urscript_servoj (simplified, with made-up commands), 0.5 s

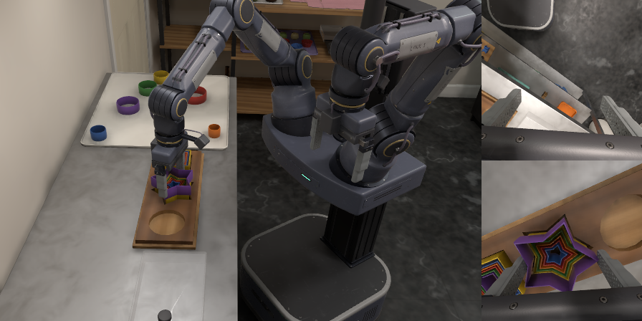R joints -25 54 -6 69 -15 66 79, 559 -26 65, 0 0 -100, 77 63 0, 96. L joints -16 0 -17 88 -20 92 -2, 372 328 291, 0 0 -100, 0 100 0, 110. Torso joints 438. Base. Camera 953 841 833, -46 -66 -60, -84 54 4
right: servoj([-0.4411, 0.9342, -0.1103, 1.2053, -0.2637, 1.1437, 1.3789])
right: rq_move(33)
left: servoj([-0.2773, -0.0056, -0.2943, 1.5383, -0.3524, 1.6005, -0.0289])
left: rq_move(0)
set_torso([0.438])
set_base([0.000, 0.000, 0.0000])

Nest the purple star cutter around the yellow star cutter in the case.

right: servoj([-0.4306, 0.9644, -0.1146, 1.2268, -0.2654, 1.0897, 1.3807])
right: rq_move(45)
set_base([0.000, 0.000, 0.0006])
